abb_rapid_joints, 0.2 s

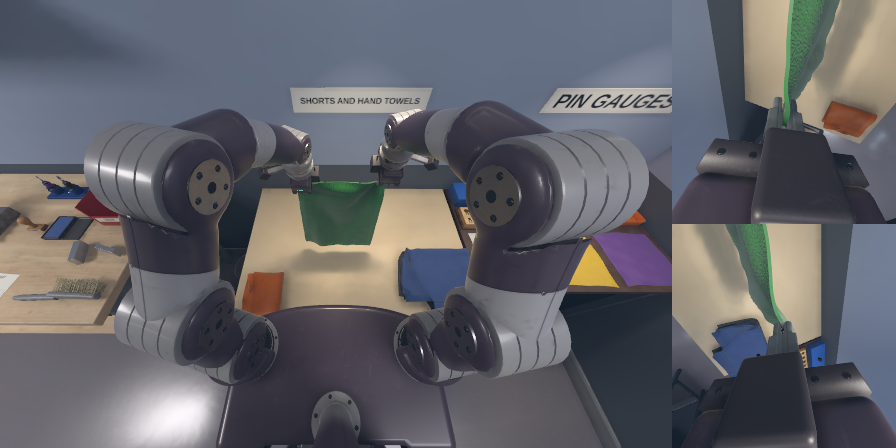R joints -10 0 18 102 -6 39 -75, 469 -130 1236, 35 0 -94, 94 -1 35, 2. L joints -17 5 19 103 -10 33 -67, 474 87 1200, 36 -1 -93, -93 1 -36, 7. Torso joints 831. Base. Head 0 56. Camera 12 0 1695, 56 0 -83, 0 -100 0
T_ROB_R: MoveAbsJ [-10.2,0.3,18.5,101.7,-6.0,39.4,-75.2], vmax, fine, tool0;
T_ROB_R: g_MoveTo 1.8;
T_ROB_L: MoveAbsJ [-16.6,5.2,18.9,102.8,-9.9,33.1,-66.7], vmax, fine, tool0;
T_ROB_L: g_MoveTo 7.4;
Set_torso [831.3];
Set_base [0.0,0.0,0.0];
Set_head [0.1,56.1];

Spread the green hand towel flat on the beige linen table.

T_ROB_R: MoveAbsJ [-10.0,2.6,19.6,99.4,-8.6,32.0,-73.7], vmax, fine, tool0;
T_ROB_R: g_MoveTo 0.0;
T_ROB_L: MoveAbsJ [-15.9,6.5,20.5,101.0,-16.4,26.4,-60.8], vmax, fine, tool0;
T_ROB_L: g_MoveTo 5.9;
